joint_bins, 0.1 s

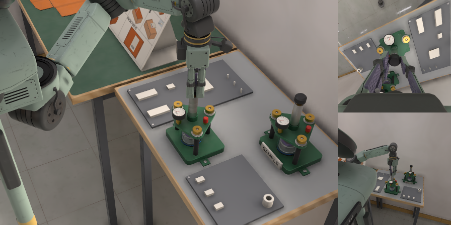R joints -35 111 62 107 -119 -109 124, 592 -161 207, 1 1 -100, 44 90 1, 28. Torso joints 591. Base. Camera 64 -927 1005, 37 62 -69, 86 -50 1

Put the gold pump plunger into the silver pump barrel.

128 128 128 128 128 128 128 43 128 128 128 128
